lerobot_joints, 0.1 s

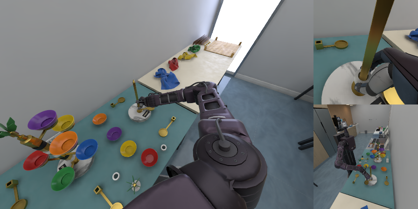R joints 63 55 -95 92 23 -36 115, 568 -233 78, 24 43 -87, 87 -49 0, 27, tips 13 19 105, 20 58 105, 5 59 105, -9 36 47, -18 35 43. Torso joints 673. Base. Head -37 49. Camera 113 -49 651, 52 -39 -76, -60 -80 0
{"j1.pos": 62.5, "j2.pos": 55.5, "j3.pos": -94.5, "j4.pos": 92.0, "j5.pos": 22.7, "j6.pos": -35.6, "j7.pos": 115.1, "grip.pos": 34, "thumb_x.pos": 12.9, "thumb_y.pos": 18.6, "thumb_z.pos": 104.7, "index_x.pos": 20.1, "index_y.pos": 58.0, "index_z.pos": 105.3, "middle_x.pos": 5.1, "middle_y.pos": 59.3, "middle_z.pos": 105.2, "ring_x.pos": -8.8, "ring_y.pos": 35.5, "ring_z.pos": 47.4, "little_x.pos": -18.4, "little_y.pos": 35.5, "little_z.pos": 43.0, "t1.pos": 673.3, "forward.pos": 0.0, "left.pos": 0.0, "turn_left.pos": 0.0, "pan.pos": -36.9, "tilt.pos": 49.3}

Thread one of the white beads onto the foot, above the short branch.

{"j1.pos": 62.5, "j2.pos": 55.4, "j3.pos": -94.5, "j4.pos": 92.0, "j5.pos": 22.7, "j6.pos": -35.6, "j7.pos": 115.1, "grip.pos": 39, "thumb_x.pos": 12.8, "thumb_y.pos": 15.5, "thumb_z.pos": 104.7, "index_x.pos": 20.8, "index_y.pos": 61.0, "index_z.pos": 105.3, "middle_x.pos": 5.1, "middle_y.pos": 62.3, "middle_z.pos": 105.2, "ring_x.pos": -8.9, "ring_y.pos": 35.7, "ring_z.pos": 47.1, "little_x.pos": -18.1, "little_y.pos": 35.5, "little_z.pos": 43.0, "t1.pos": 673.2, "forward.pos": 0.1, "left.pos": 0.0, "turn_left.pos": 0.0, "pan.pos": -36.9, "tilt.pos": 49.3}
